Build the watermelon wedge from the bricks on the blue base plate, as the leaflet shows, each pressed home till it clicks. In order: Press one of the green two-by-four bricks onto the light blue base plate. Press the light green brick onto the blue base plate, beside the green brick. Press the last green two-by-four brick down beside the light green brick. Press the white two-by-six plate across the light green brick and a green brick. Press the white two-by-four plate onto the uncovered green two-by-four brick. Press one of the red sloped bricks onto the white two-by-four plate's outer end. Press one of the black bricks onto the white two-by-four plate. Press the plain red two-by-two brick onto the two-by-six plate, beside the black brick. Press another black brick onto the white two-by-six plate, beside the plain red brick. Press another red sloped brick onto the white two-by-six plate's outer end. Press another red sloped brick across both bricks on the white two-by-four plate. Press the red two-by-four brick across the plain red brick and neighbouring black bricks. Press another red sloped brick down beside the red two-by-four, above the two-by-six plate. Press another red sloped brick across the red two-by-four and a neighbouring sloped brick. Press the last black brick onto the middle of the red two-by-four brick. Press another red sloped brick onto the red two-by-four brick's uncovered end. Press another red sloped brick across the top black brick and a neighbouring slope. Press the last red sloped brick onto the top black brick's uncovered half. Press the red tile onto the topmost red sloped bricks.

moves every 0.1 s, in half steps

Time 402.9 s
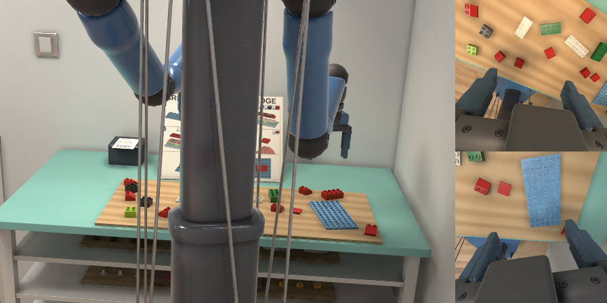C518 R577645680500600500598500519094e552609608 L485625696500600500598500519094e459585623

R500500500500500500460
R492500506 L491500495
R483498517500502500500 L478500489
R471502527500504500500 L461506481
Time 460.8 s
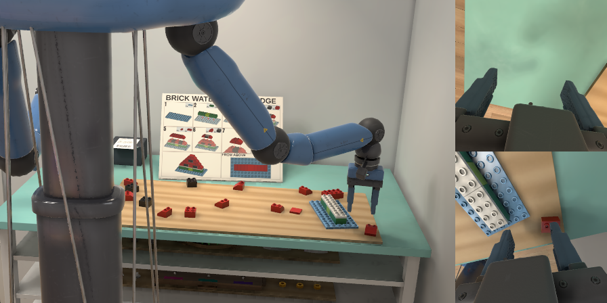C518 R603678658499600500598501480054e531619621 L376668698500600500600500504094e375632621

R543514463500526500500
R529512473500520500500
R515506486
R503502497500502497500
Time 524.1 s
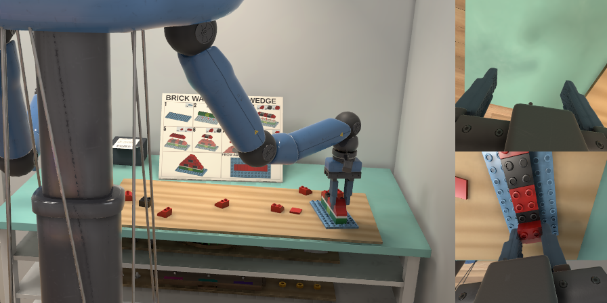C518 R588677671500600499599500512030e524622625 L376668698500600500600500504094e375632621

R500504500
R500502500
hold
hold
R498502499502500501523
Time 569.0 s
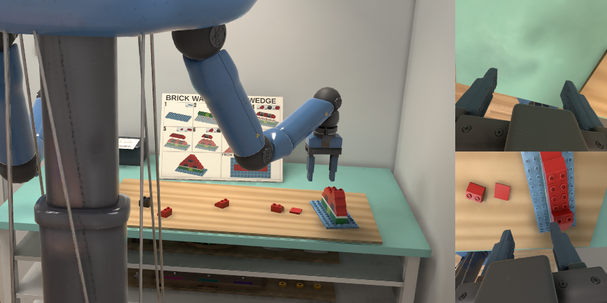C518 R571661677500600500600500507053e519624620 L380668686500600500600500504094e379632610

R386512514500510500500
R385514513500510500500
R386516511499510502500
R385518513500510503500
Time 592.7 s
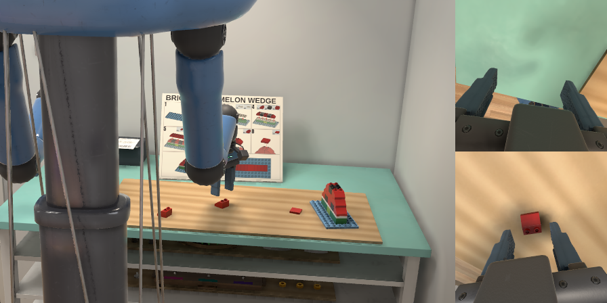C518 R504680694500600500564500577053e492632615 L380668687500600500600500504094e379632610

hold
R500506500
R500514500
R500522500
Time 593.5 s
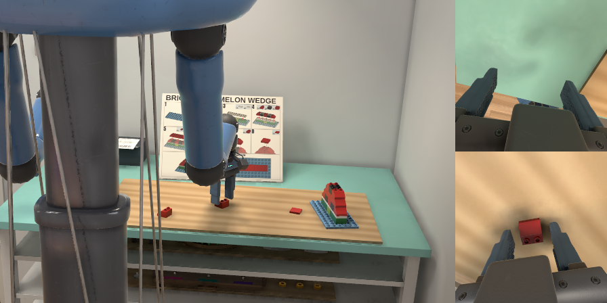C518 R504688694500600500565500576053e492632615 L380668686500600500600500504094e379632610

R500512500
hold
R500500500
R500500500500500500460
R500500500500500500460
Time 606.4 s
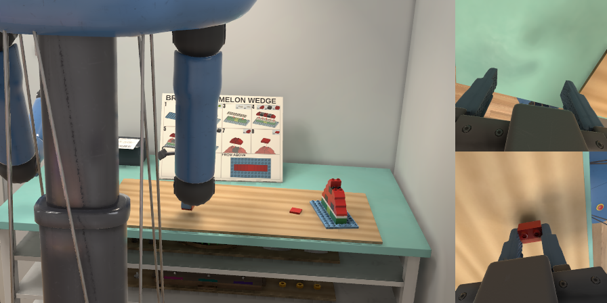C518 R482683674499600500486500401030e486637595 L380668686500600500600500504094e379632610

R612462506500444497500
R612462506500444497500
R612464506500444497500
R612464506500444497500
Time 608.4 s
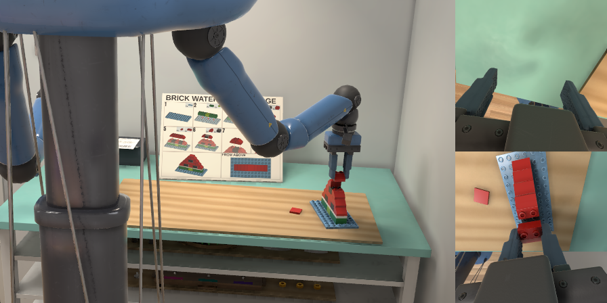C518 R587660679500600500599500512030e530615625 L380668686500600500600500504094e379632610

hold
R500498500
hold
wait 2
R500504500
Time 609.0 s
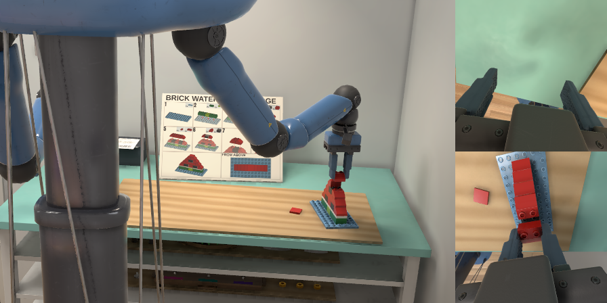C518 R587660679500600500599500512030e530615625 L380668686500600500600500504094e379632610

R500510500
R500512500
R499514502
R499516502
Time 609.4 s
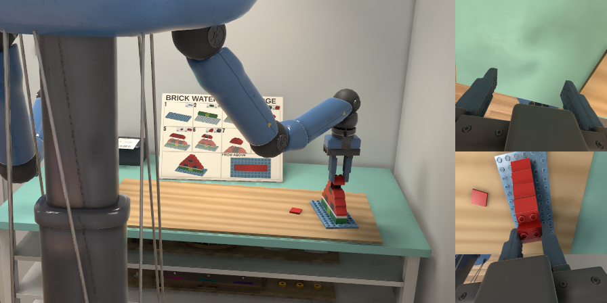C518 R587663679500600500599500512030e530615625 L380668686500600500600500504094e379632610

R499516502
R499512502
R500510500
R500510500
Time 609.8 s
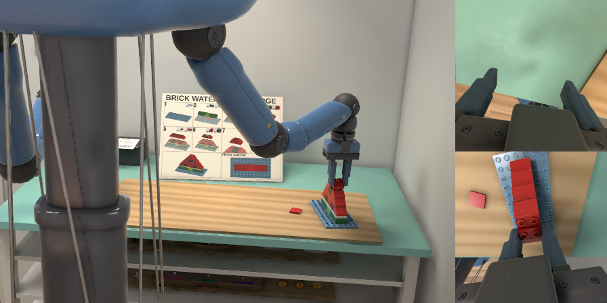C518 R587666680500600500599500512030e530616624 L380668686500600500600500504094e379632610

R500512500
R500512500
R500516500
R500522500
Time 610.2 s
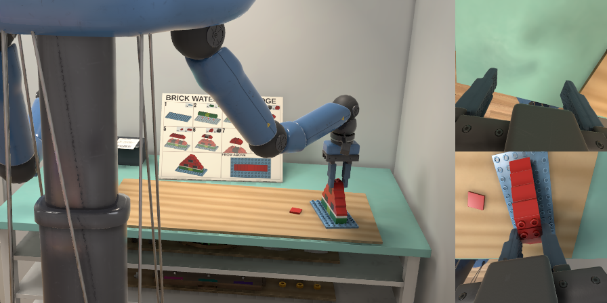C518 R587667680500600501599499512030e530616624 L380668686500600500600500504094e379632610

R500522500
R500522500
hold
R500516500
R500512500
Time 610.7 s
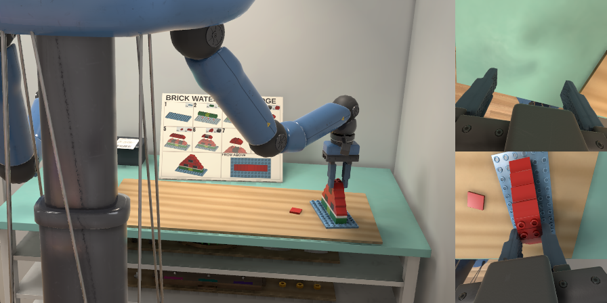C518 R587667680500600500599500512030e530615625 L380668686500600500600500504094e379632610

R500508500
R500504500
hold
R500502500
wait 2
R498502499499500502523
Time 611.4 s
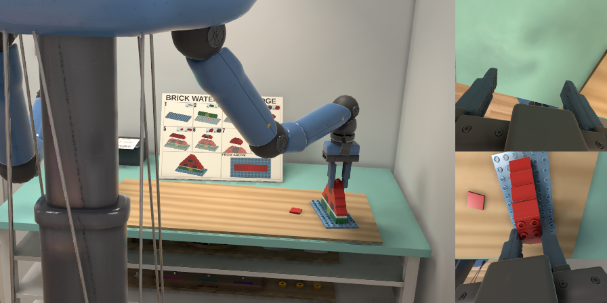C518 R587667680500600500599500512030e530616624 L380668686500600500600500504094e379632610

hold
R500502500500500500500
hold
hold
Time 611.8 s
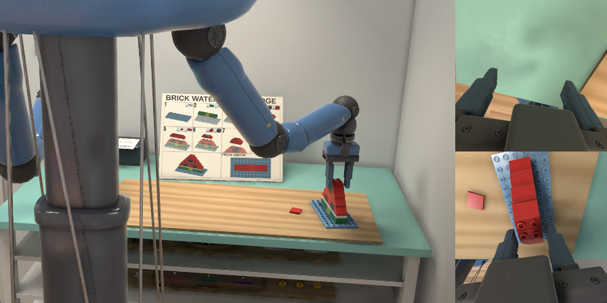C518 R587667680500600500599500512050e530616624 L380668686500600500600500504094e379632610

hold
hold
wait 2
R500486500
R500472500
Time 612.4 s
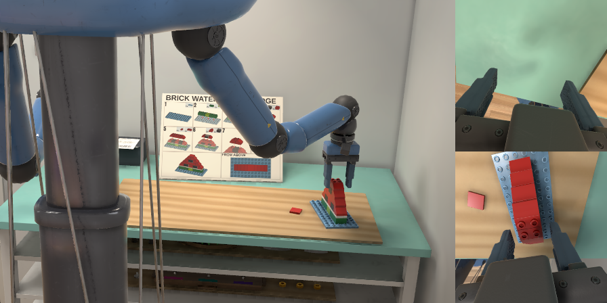C518 R587666680500600500599500512053e530616625 L380668686500600500600500504094e379632610

R498464499
R497458500500502500500
R489456504500506500500
R476460506500512500500
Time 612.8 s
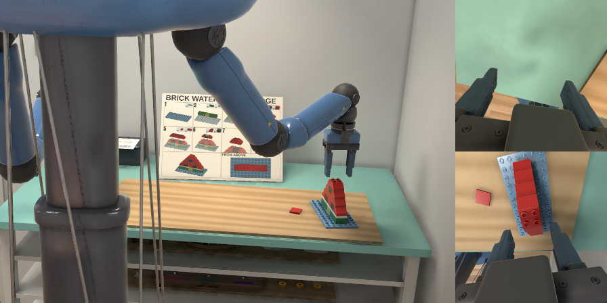C518 R586657680500600500600500509053e530615625 L380668686500600500600500504094e379632610

R460482510499520502500
R444504515499528502500
R429530520500534500500
R424548523500538500500
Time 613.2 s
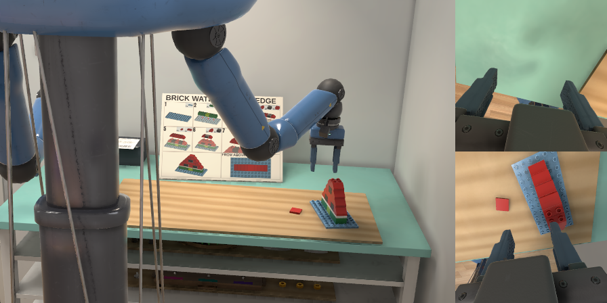C518 R574658683500600500599500489053e523619625 L380668686500600500600500504094e379632610

R429566520500536500500
R441576515500530500500
R457574510502520501500
R473562506502514501500
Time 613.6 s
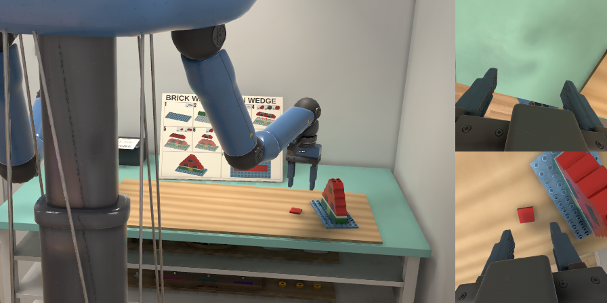C518 R561673687500600500594500467053e515624622 L380668687500600500600500504094e379632610

R487548502
R497534500
R500516500
hold
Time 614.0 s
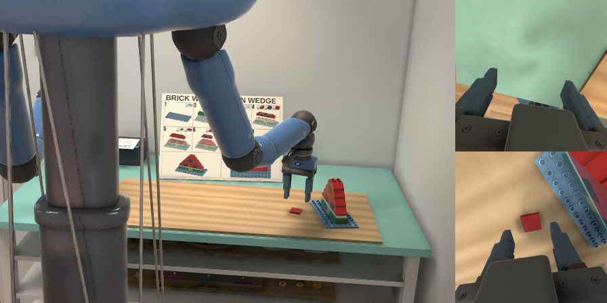C518 R559681687500600500593500464053e514625622 L380668687500600500600500504094e379632610

hold
hold
hold
R500508500
R500516500
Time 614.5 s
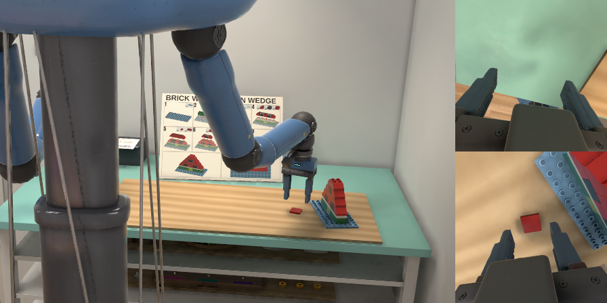C518 R559682687500600500593500464053e514625622 L380668686500600500600500504094e379632610

R500522500
R500524500
R498526499500498500500
R498526499
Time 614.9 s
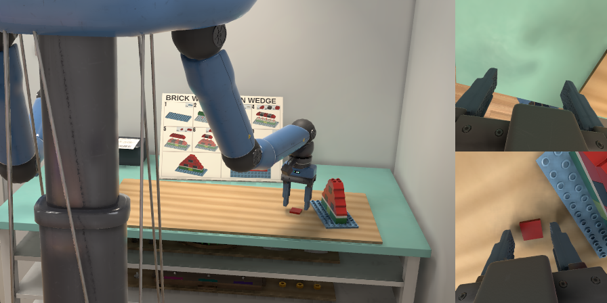C518 R559688687500600500594500465053e514625622 L380668686500600500600500504094e379632610

R500520500
R501512498
R501506498
hold
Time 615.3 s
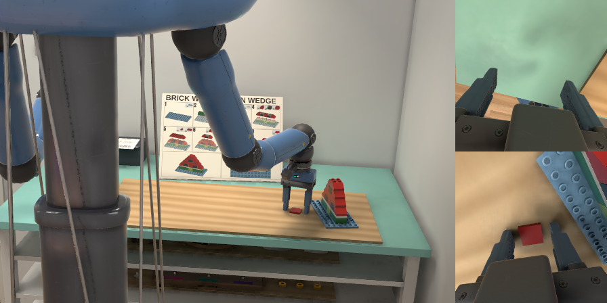C518 R559691687500600500594500465053e514625622 L380668686500600500600500504094e379632610

hold
R500498500500500500460
R500498500500500500460
R500500500500500500460
R498500499500500500460
R500500500500500500468
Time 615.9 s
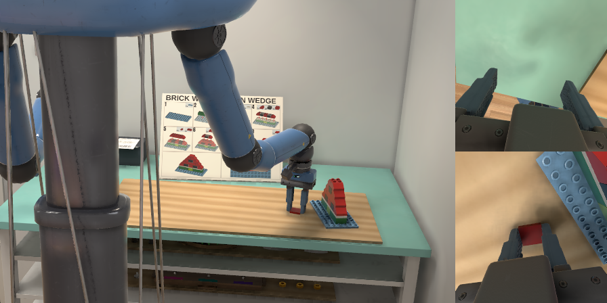C518 R559691687500600500594500465031e514625622 L380668686500600500600500504094e379632610

R500500500
hold
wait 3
R500486500
R500470500
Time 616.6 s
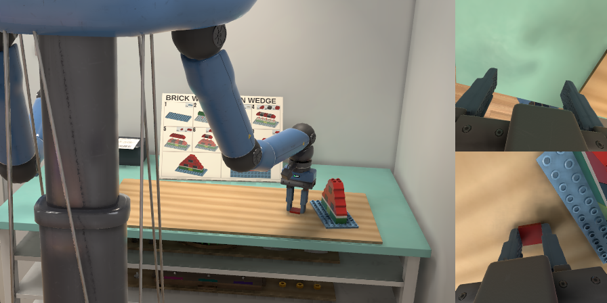C518 R559690687500600500594500465031e514625622 L380668687500600500600500504094e379632610

R500454500
R500442500
R504426498500498500500
R510416498500494500500
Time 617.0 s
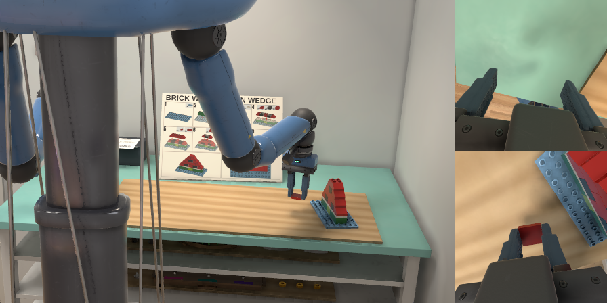C518 R560677687500600500594500465031e514625622 L380668686500600500600500504094e379632610

R527416497500486500500
R542424495499478502500
R562442493499470502500
R576462492500464500500
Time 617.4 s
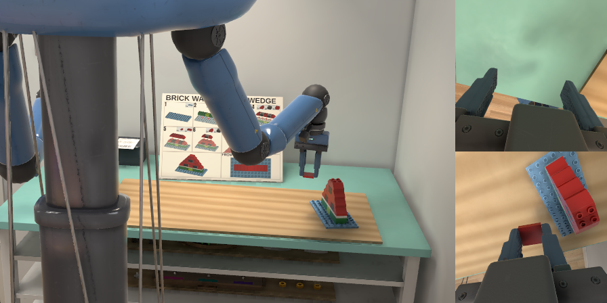C518 R569660686500600500598500481031e520620625 L380668686500600500600500504094e379632610

R577480491498462499500
R572492491500466497500
R556504494501474498500
R539510495500480500500
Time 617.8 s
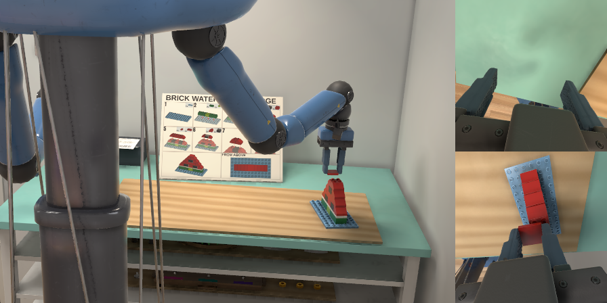C518 R584658684500600500600500507031e530614628 L380668687500600500600500504094e379632610

R520506496
R506500500501498498500
hold
hold
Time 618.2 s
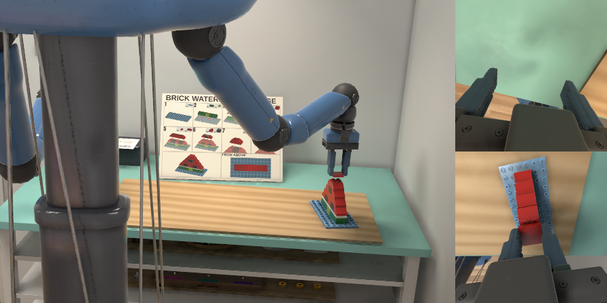C518 R587659684500600500599500511031e531613628 L380668686500600500600500504094e379632610

R498500499
hold
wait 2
R500502500
R500506500
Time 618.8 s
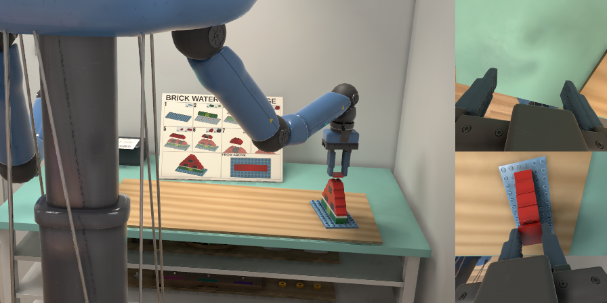C518 R587660684500600500599500511031e531613628 L380668686500600500600500504094e379632610

R500510500
R498512499
R498508499
R500506500
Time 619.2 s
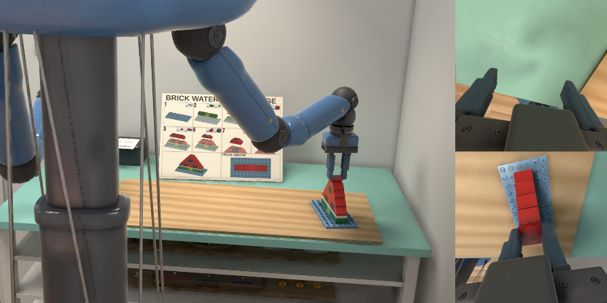C518 R587662684500600500599500511031e531613627 L380668687500600500600500504094e379632610

R500506500
R500508500
R500512500
R500516500
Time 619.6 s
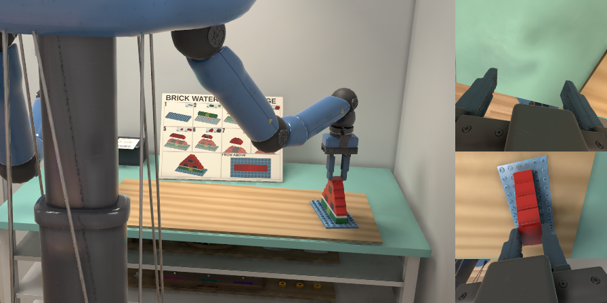C518 R587663684500600500599500511031e531613628 L380668686500600500600500504094e379632610

R500520500
R500522500
hold
hold
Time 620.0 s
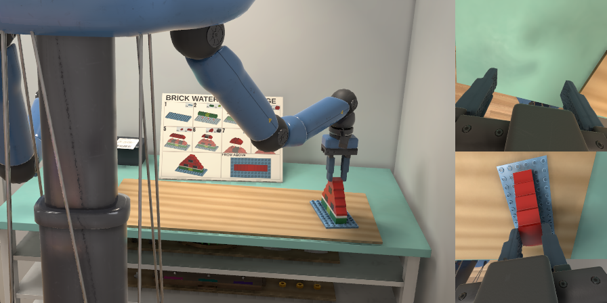C518 R587663684501600500599499511031e531613628 L380668686500600500600500504094e379632610

R500516500
R500512500
R500506500
R500504500
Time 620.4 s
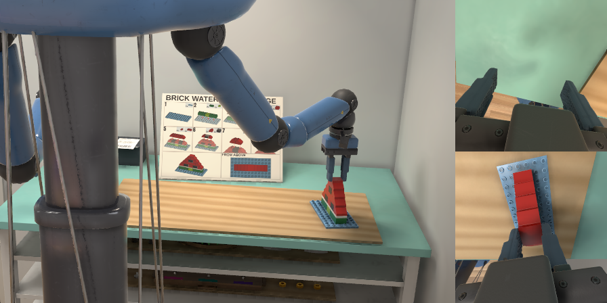C518 R587663684500600500599500511031e531613627 L380668686500600500600500504094e379632610

R500502500
hold
hold
R500502500500500500523
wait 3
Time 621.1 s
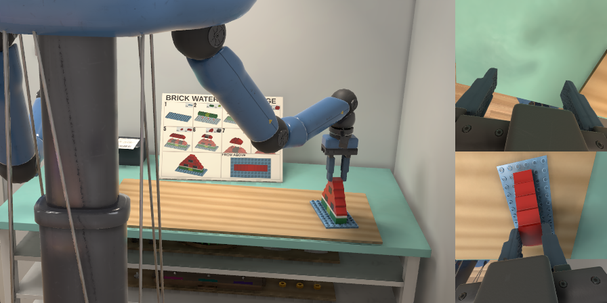C518 R587663684500600500599500511033e530613627 L380668686500600500600500504094e379632610

hold
hold
hold
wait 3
R500486500
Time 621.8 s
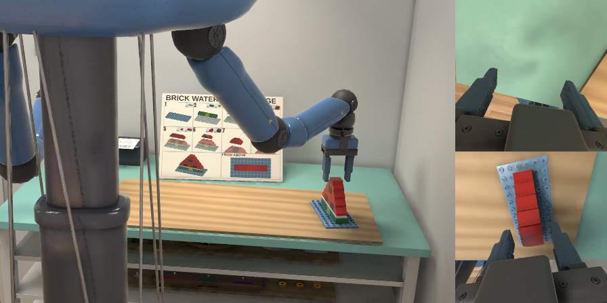C518 R587664684500600500599500511054e530613627 L380668686500600500600500504094e379632610

R497472500500500500540
R489464498
R476464494
R457472491
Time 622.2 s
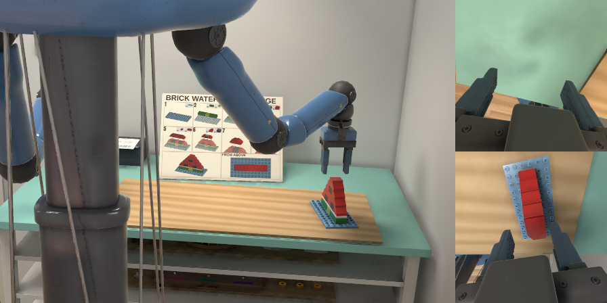C518 R584657683501600500599499511054e529614627 L380668687500600500600500504094e379632610

R438486488
R418506487
R404526485
R394538481
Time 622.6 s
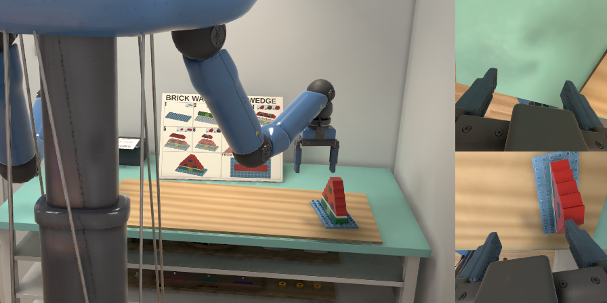C518 R567657681501600500599499511094e518623621 L380668686500600500600500504094e379632610

R390544480
R387542480
R390536480
R395528482
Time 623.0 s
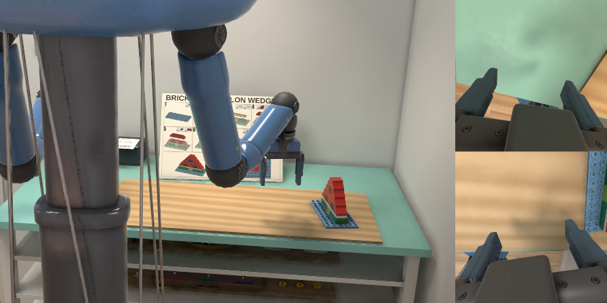C518 R542666676501600500599499511094e503632610 L380668686500600500600500504094e379632610

R405524483
R420520485
R437514490
R458510493
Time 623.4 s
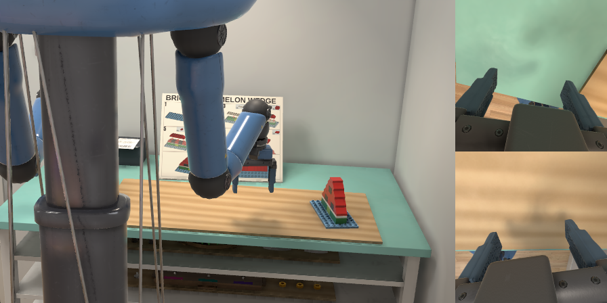C518 R524671673501600500599499511094e494635602 L380668686500600500600500504094e379632610

R474506496
R489502498
hold
R500500500
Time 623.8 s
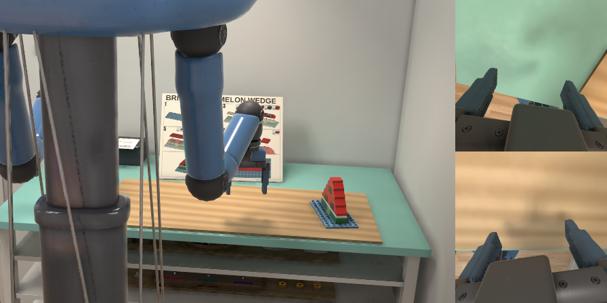C518 R520671672501600500599499511094e493636600 L380668686500600500600500504094e379632610

hold
hold
hold
hold
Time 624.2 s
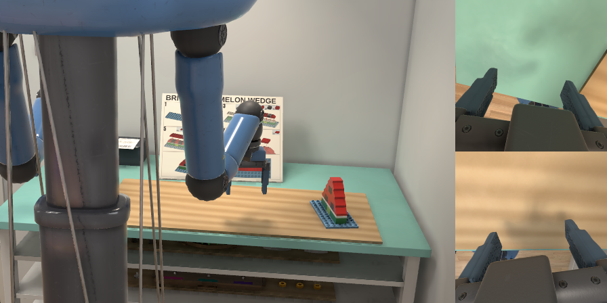C518 R520672672500600500599500511094e493636601 L380668686500600500600500504094e379632610

hold
hold
hold
hold
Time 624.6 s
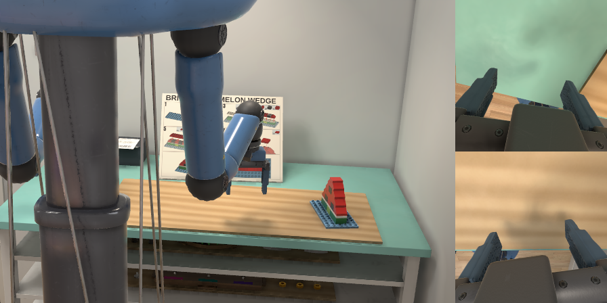C518 R520672672500600500599500511094e493636601 L380668686500600500600500504094e379632610

done
